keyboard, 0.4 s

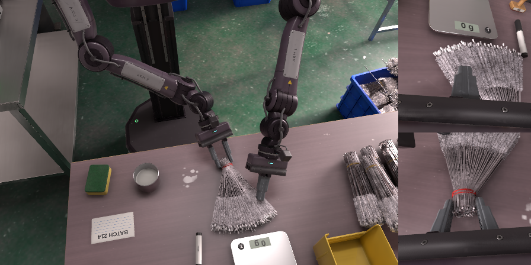R 61 909 469, 35 61 -71, -90 0 -44, 35. L 163 881 337, -18 62 -76, -96 -27 1, 0. Camera 931, -2 84 54, 100 2 0

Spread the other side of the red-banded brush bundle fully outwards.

R> x35 L> d19 f1 w22 q2
